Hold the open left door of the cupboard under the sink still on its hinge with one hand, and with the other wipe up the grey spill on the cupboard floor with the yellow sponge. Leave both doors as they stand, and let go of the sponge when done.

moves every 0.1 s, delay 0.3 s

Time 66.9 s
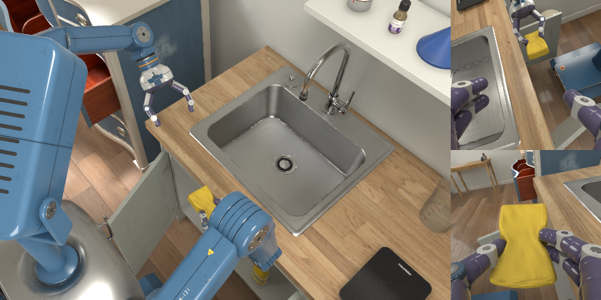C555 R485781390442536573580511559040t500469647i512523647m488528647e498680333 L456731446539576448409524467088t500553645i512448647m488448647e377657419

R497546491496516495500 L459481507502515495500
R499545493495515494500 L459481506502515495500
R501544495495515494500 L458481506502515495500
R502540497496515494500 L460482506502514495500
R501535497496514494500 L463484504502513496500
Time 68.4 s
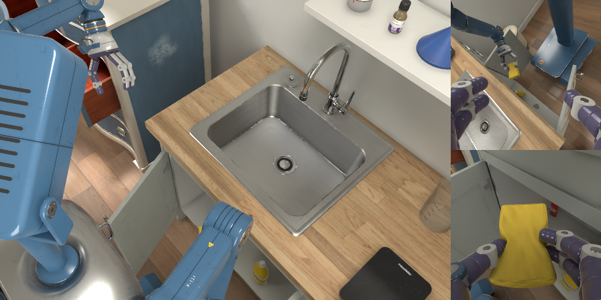C555 R483828381495553585600500505040t500469647i512523647m488528647e493718348 L417713454523575438412544520088t500553645i512448647m488448647e351665422

hold
R499499500
hold
hold
hold
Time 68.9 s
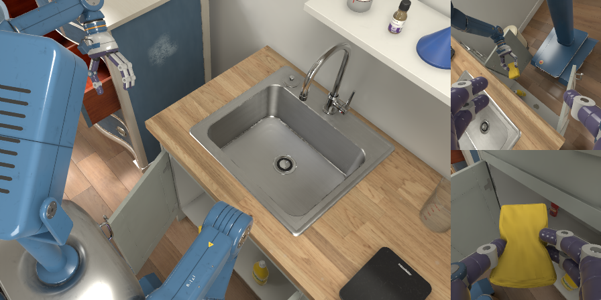C555 R483828381495553585600500505040t500469647i512523647m488528647e492718348 L417713454523575438412544520088t500553645i512448647m488448647e351665422

R498501500 L496501497
R498505500e504507498 L496505497e528504508
R498510499e504513498 L496510497e528509507
R498515499e504517497 L497515498e528513507
R498519499e505521497 L497519498e528516508
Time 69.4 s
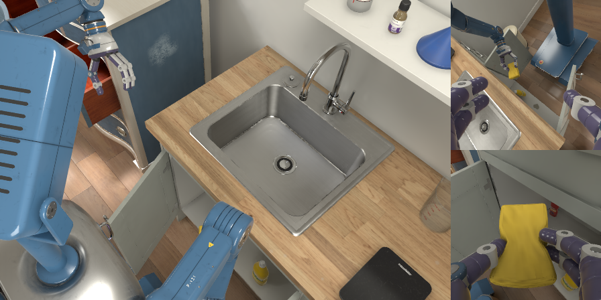C555 R483828381495553585600500505040t500469647i512523647m488528647e493718348 L417714454523575438412544520088t500553645i512448647m488448647e351665422

R498522499e506524496 L497522498e527519508
R498525500e506528496 L496525497e526520509
R499525500e506527496 L496524497e526520508
R499522499e505525496 L496522498e527519508
R498521498e505523497 L497521498e527518507
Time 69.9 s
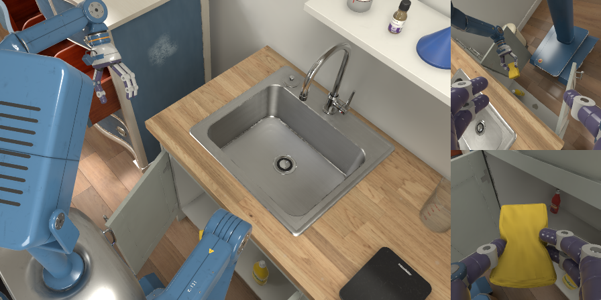C555 R483839381495553585600500505040t500469647i512523647m488528647e493728348 L417724454523575438412544520088t500553645i512448647m488448647e352675422

R498518499e504521498 L497518497e527517507
R498519499e504521498 L497518497e527518507
R499520499e504523497 L496520498e526519507
R499521500e504524497 L496521498e526519507
R499521500e504524497 L497521497e526519507
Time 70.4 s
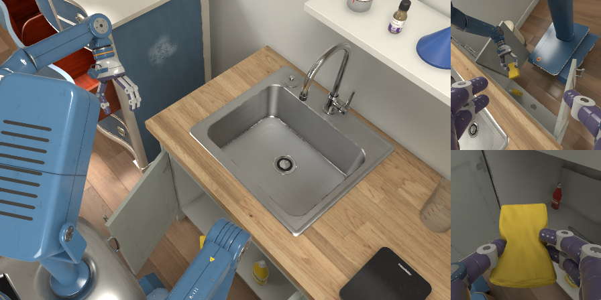C555 R483850381495553585600500505040t500469647i512523647m488528647e493740348 L417736454523575438412544520088t500553645i512448647m488448647e352687422

R498522499e504524497 L497522497e526519507
R498520499e504522497 L497520498e526518507
R498520499e504523497 L497520498e525518507
R499519499e504522498 L497519497e525518507
R499521499e504524497 L497521497e525519507
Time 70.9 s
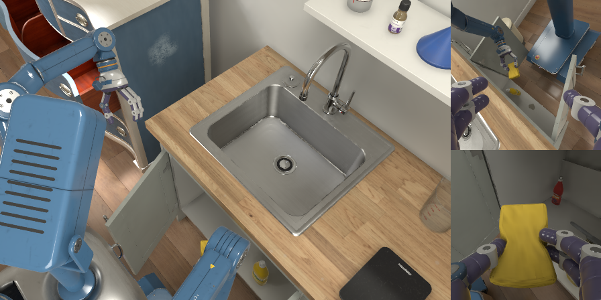C555 R483862381495553585600500505040t500469647i512523647m488528647e493752348 L417748454523575438412543520088t500553645i512448647m488448647e352699422

R499521499e504524497 L497521498e525519507
R498520499e504523498 L497520498e524519507
R498520500e503523498 L497520498e524519507
R498519500e503522498 L497519498e524519507
R499520499e504523497 L497520498e524519507
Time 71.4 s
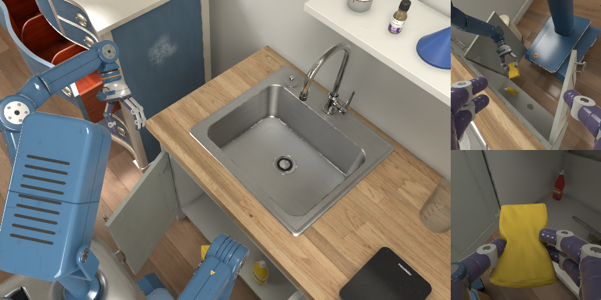C555 R483875381495553585600500505040t500469647i512523647m488528647e493764348 L417760454523575438412544520088t500553645i512448647m488448647e352710422

R499521499e504524497 L497521497e524519506
R499521499e504524497 L497520497e523519506
R499519500e503522498 L497519498e524519506
R499516500e502519499 L497516498e525518506
R498510499e502514499 L497511498e524513505
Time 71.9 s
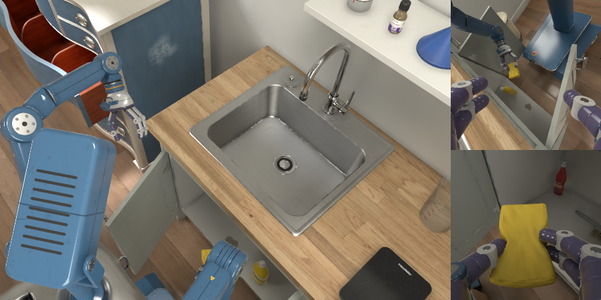C555 R483886381495553585600500505040t500469647i512523647m488528647e493775348 L417772454523575438412543520088t500553645i512448647m488448647e352722422

R498506499e503510498 L497506497e523507506
R499502500
L498500498
hold
hold
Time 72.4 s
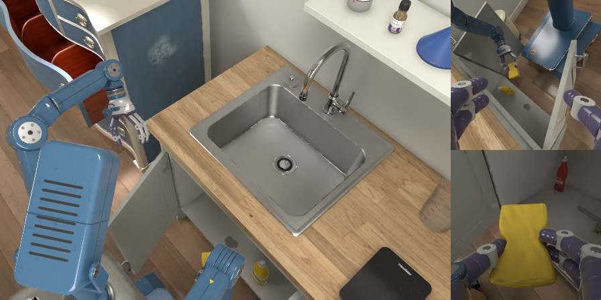C555 R483893381495553584600500505040t500469647i512523647m488528647e492783348 L417778454523575438412543520088t500553645i512448647m488448647e353730422

hold
hold
R499502499e504505498 L497502497e522502506
R499506499e504510498 L497507498e522506506
R499511500e504514498 L497511498e523510507
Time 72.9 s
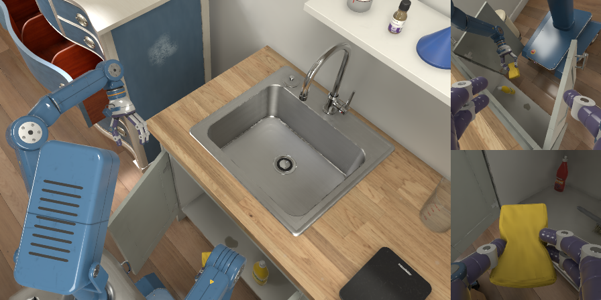C555 R483893381495553585600500505040t500469647i512523647m488528647e493783348 L417778454523575438412544520088t500553645i512448647m488448647e353730422

R499515500e504519498 L498515498e523514507
R499519499e504523497 L498519498e522518507
R499523499e505527497 L498523498e521521507
R499527500e505530496 L497527498e520522508
R498524499e504527497 L497524498e521521507
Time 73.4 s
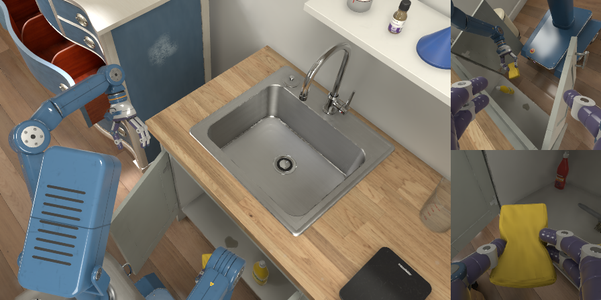C555 R483899381495553585600500505040t500469647i512523647m488528647e493788348 L417785454523575438412544520088t500553645i512448647m488448647e353735422

R498520499e503523498 L497520498e522519506
R499519499e503523498 L498519498e522519506
R499519500e503523498 L498519498e521519506
R499520500e503524498 L498520498e521519506
R499519500e503523498 L497519498e520519506
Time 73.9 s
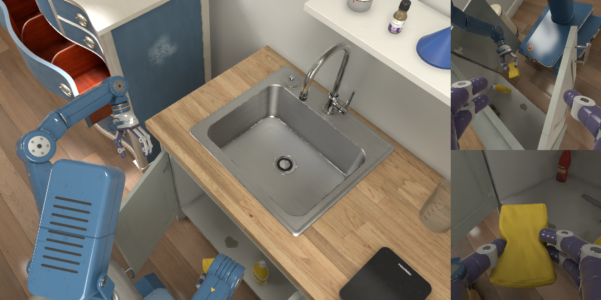C555 R483912381495553585600500505040t500469647i512523647m488528647e493801348 L417798454523575438412544520088t500553645i512448647m488448647e353747423

R499520499e504523498 L497520498e520519506
R499520499e503523498 L498520498e520519506
R499518499e503522498 L498518498e521518506
R499519500e503523498 L498519498e520519506
R499520500e503524498 L498520498e520520506
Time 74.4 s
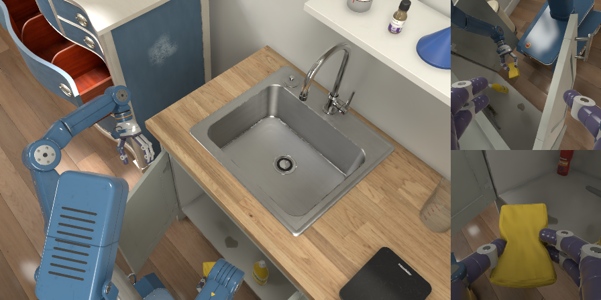C555 R483922381495553585600500505040t500469647i512523647m488528647e493812348 L417808454523575438412544520088t500553645i512448647m488448647e353758423

R499521499e503524498 L498521498e520520506
R499520499e503524498 L498520498e519519506
R499519499e503523498 L497519498e519520506
R499518500e502522499 L498519498e519519505
R499519500e502523499 L498519498e519520505
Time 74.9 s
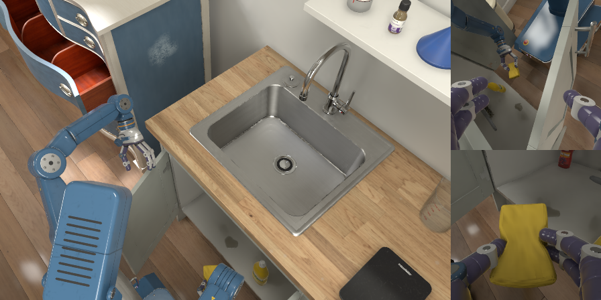C555 R483934381495553584600500505040t500469647i512523647m488528647e493823347 L417820454523575438412543520088t500553645i512448647m488448647e354769423

R499521500e503525498 L498521498e519520506
R499520499e503524498 L498520498e519520506
R499520499e503524498 L498520499e519520506
R500520500e503524498 L498520499e518520506
R499519500e503523498 L498519498e518519505
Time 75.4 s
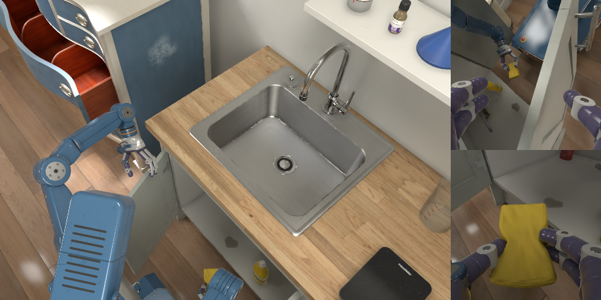C555 R483945381495553585600500505040t500469647i512523647m488528647e493835348 L417830454523575438412543520088t500553645i512448647m488448647e354781423

R499517500e502522499 L498518498e518519505
R499513500e501518500 L498514498e519518504
R499510499e501514499 L498510498e519514504
R499506499 L498506498
R500501500
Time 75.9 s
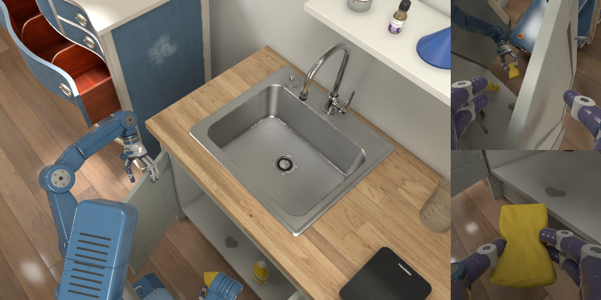C555 R483956381495553585600500505040t500469647i512523647m488528647e493845348 L417842454523575438412544520088t500553645i512448647m488448647e354792423

hold
hold
hold
hold
R502500505 L498501499t500489500i500511500m500510500
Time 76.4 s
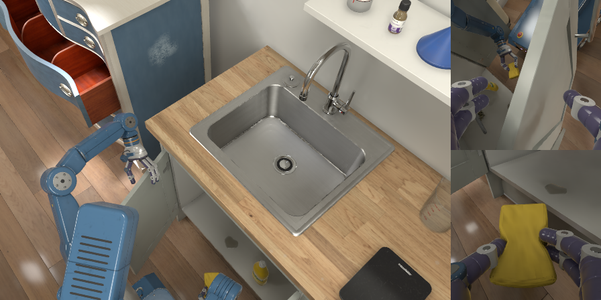C555 R483958381495553585600500505040t500469647i512523647m488528647e493848348 L417844454523575438412544520088t500553645i512448647m488448647e355795422

R506501512 L498503499t500488500i500512500m500511500
R511501524501499500500 L498505500i500512500m500511500
R516502532502499501500 L498506500t500494500i500512500m500512500
R518503537 L498504500i500512500m500512500
R519503538501500500500 L498502499t500494500i500512500m500512500
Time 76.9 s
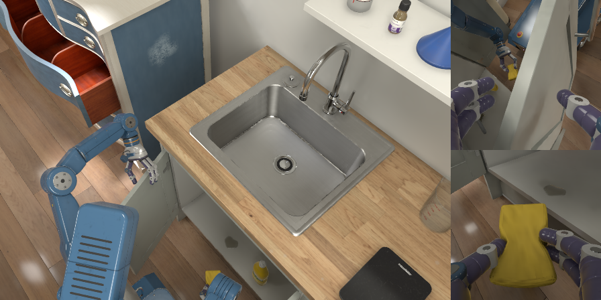C555 R484959384495553585600500505040t500469647i512523647m488528647e493848348 L417845454523575438412544520073t500545645i512456647m488455647e354796423

R520502539501499500500 Lt500489500i500512500m500512500
R520503540 Lt500488500i500512500m500513500
R519504539 Lt500488500i500512500m500513500
R517505537499501499500 Lt500488500i500505500m500506500
R515508534498501499500 Lt500488500i500506500m500506500
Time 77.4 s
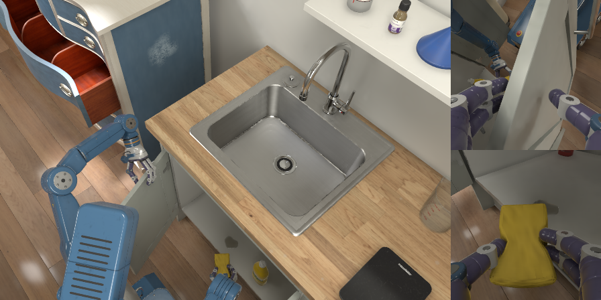C555 R496961406493551586600501508040t500469647i512523647m488528647e493850348 L417847455523575438412544519042t500533645i512475647m488474647e354797423

R512510532498501499500 Lt500498499i500503499m500504499
R506510524 Lt500495498i500508498m500509498
R501508517 Lt500490495i500512496m500512496
R499506510 L498500498t500487495i500512496m500512496
R498503505 Lt500486495i500511496m500512496
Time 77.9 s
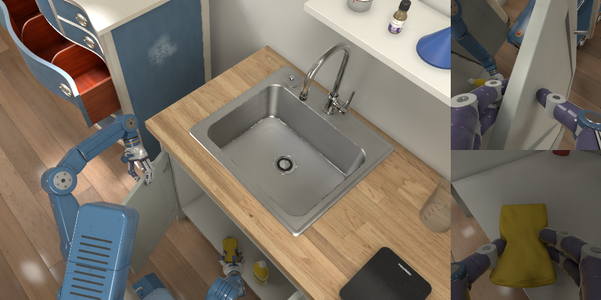C555 R505966426494553585600500507040t500469647i512523647m488528647e492858348 L417847455523575438412544520020t500521645i512483647m488484647e354797423

L498500498500500500500
hold
hold
R501501500500502500500 L498500498500500500500
R505505501500504500500
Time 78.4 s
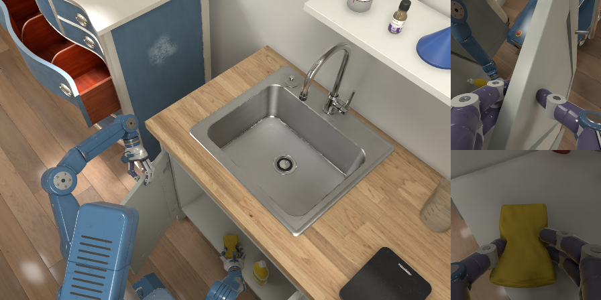C555 R505969430494553585600500506040t500469647i512523647m488528647e490865347 L417847455523575438412543520016t500520644i512486646m488486647e354797423

R507507506500506500500
R507507514500507500500
R502505520
R494501520500499500500
R486497516500494500500
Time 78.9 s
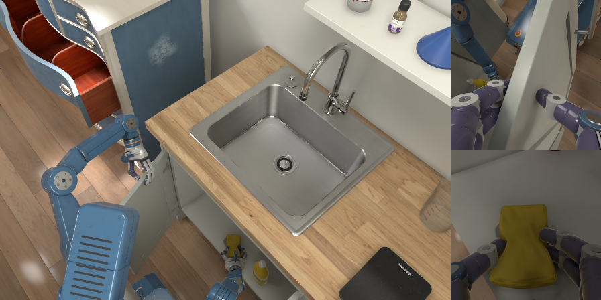C555 R508972433500553585600500500040t500469647i512523647m488528647e490868346 L417847455522575438412543520016t500519644i512486646m488486647e355796423

R479497507500490500500
R478498495500488500500
R480499482500490500500
R488498474500494500500
R498498472500499500500
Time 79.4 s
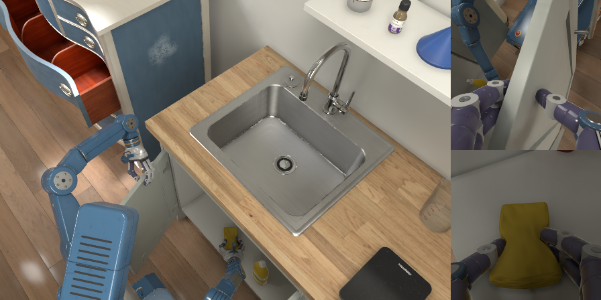C555 R504973442493553584600500508041t500469647i512524647m488529647e486878345 L417847455523575438412543520016t500519644i512486646m488486647e355796423

R507498476500505500500
R514499485500509500500
R516499496500511500500
R515498507500511500500
R509498516500507500500
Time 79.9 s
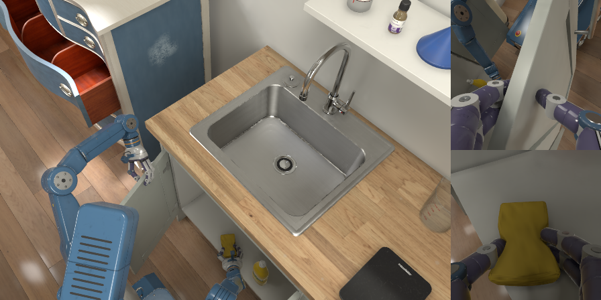C555 R503973432492553584600500510041t500469647i512525647m488529647e489871346 L417847455522575438412543520016t500519644i512486646m488486647e355796423

R499498521500501501500
R489498519500496500500
R481497512500492500500
R478497500500489500500
R479498487500489500500
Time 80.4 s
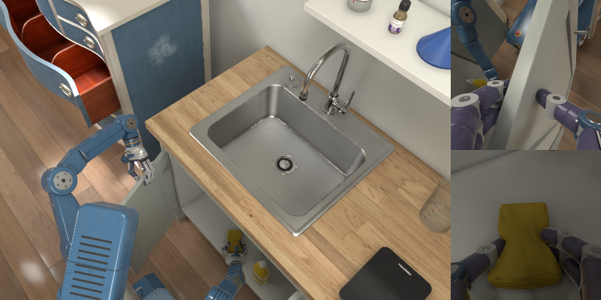C555 R508973440500553585600501500041t500468647i512525647m488528647e488875345 L417847455522575438412543520016t500519644i512486646m488486647e355796423

R485499477500492500500 Lt500488496m500512495
R493498472500497500500
R502498474500502500500
R511499480500507500500
R516499491500510500500
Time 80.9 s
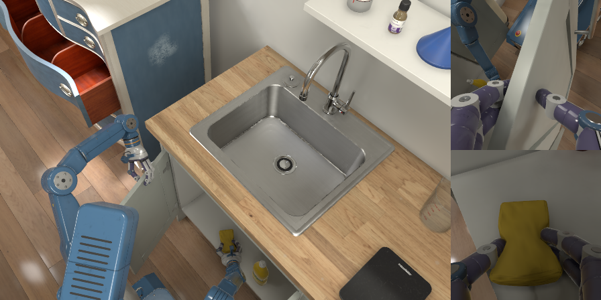C555 R501973437488553584599500515041t500469647i512525647m488529647e487876345 L417847455523575438412543520016t500519644i512486646m488486647e355796423

R516498502500512500500
R513498509500510500500
R506498512
R501498509500502500500
hold
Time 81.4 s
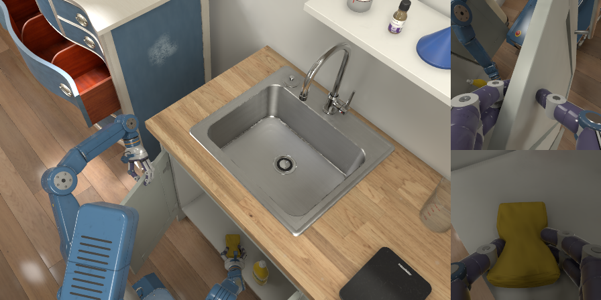C555 R508973433500553585600500500041t500468647i512525647m488528647e489871346 L417847455522575438412543520016t500519644i512486646m488486647e355796423

hold
hold
R498489500501501500500
R499480502502502500500
R504476505503506500500
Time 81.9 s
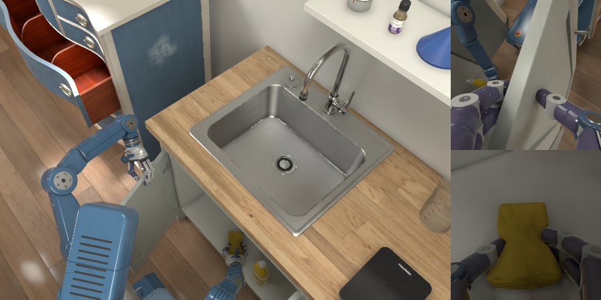C555 R510973437503553585600500496041t500468647i512525647m488528647e488874346 L417847455522575438412543520016t500519644i512486646m488486647e355796423

R510481504503509500500
R512498499500509500500
R512514495498508500500
R508517493498506500500
R503510494
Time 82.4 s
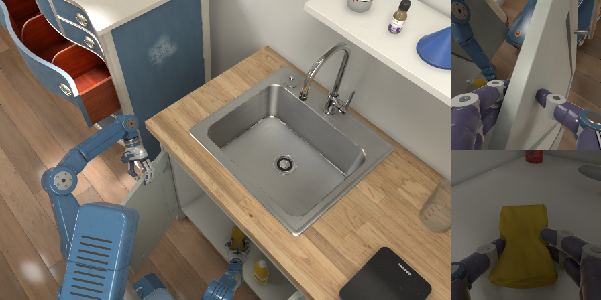C555 R513966439510550586599500488041t500468647i512524647m488528647e488867348 L417847455522575438412543520016t500519644i512486646m488486647e355796423

R500503496
hold
R498498497499500500500
hold
R497498498
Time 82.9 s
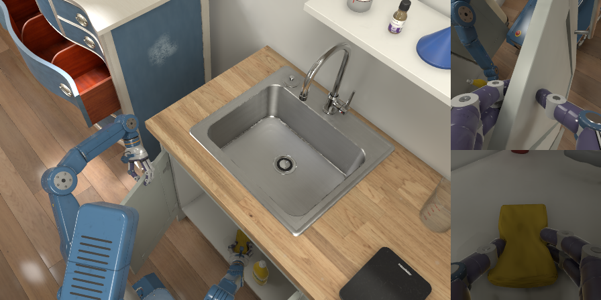C555 R517972437517552583598500480041t500468647i512524647m488528647e487874346 L417847455522575438412543520016t500519644i512486646m488486647e355796423

Lt500491497i500508497m500510496
Rt500500499i500504500m500502500 Lt500497499i500503499m500503499
Rt500488500i500517501m500514500 Lt500501500i500499500m500499500
Rt500481499i500525500m500521499 Lt500503500i500497500m500497500
Rt500483499i500522499m500519499 Lt500505500i500495500m500495500
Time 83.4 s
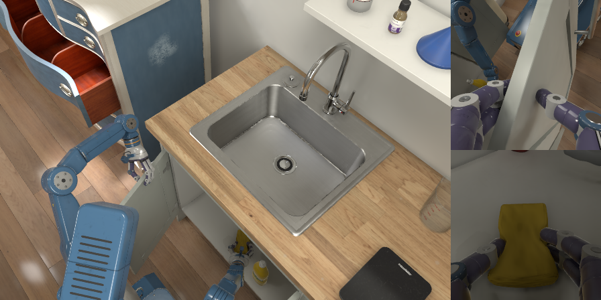C555 R517972437517553583598500480041t500468647i512524647m488528647e487874346 L417847455522575438412543520017t500520645i512486646m488486647e355796423

Rt500488498 L499499498t500518500i500480499m500479499
Rt500496499i500505499m500505499 Lt500524500i500476500m500475499
Rm500501500 Lt500515500m500481499
Lt500506501
Lm500497500
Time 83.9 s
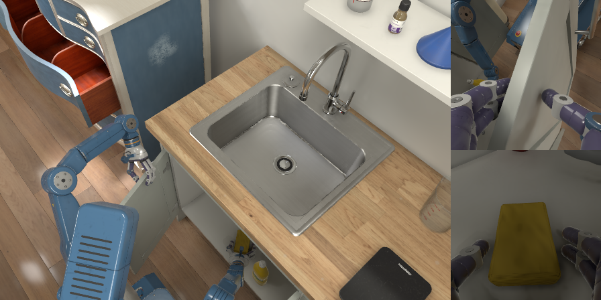C555 R517973437517553583598500480087t500447645i512551647m488551647e487874346 L417847455523575438412543520041t500531645i512474646m488473647e355796423

L498498499
R497494496 L498494500502500499500
R496490494 L499487502503500499500
R493484491501499500500 L499475504505500498500
R488481485502498500500 L500466507508500496500
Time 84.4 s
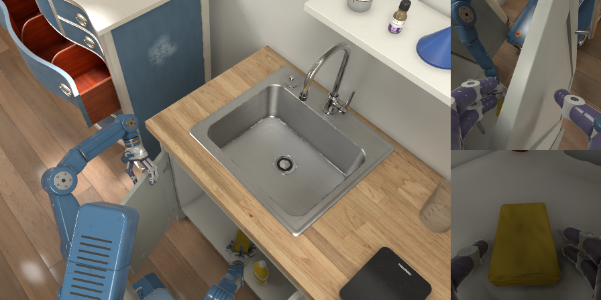C555 R517973437517553583598500480087t500447645i512551647m488552647e487874346 L417847455523575438412543520066t500542646i512459646m488459646e355796423

R477483477503495500500 L500460508510500495500
R468490471503491500500 L499459508509500495500
R468493464503491500500 L498460510510500495500
R473494458501493500500 L494464512511500496500
R481493453499495500500 L487471515513500499500
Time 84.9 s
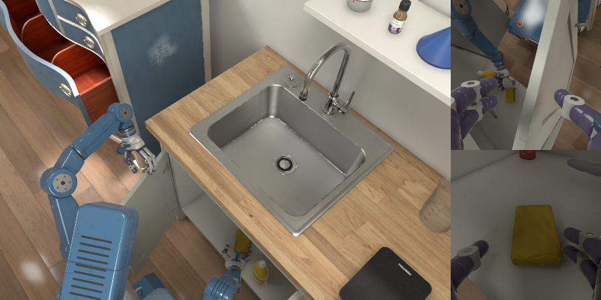C555 R510965429513551585599500485087t500447645i512551647m488552647e488861349 L418830459528581449415546526066t500542646i512459646m488459646e357791419

R488492452498497500500 L482482518513500502500
R491492454498497500500 L481488518513500503500
R494493460498498500500 L482491515511500504500
R497495472 L487494510508500503500
R498497483499499501500 L492497506505500502500
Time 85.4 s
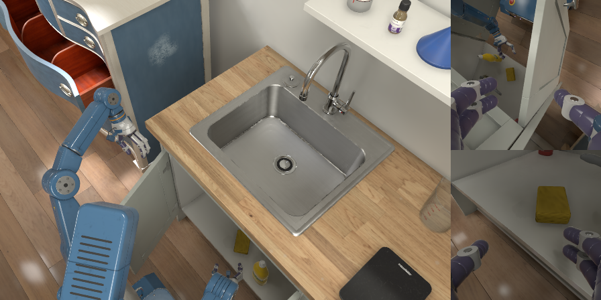C555 R499962405505552586600499494087t500447645i512551647m488552647e490851349 L412815469530590468416541537066t500542646i512459646m488459646e361787416

R498498492 L495499502
hold
hold
hold
hold
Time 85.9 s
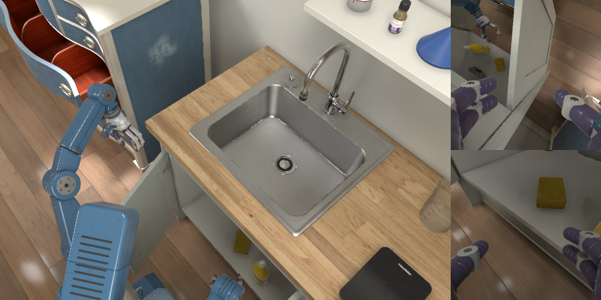C555 R498960394503553585600500496087t500447645i512551647m488552647e495847347 L408813474526594477415534541066t500542646i512459646m488459646e361786415

hold
R500500500 L499501498
hold
hold
hold
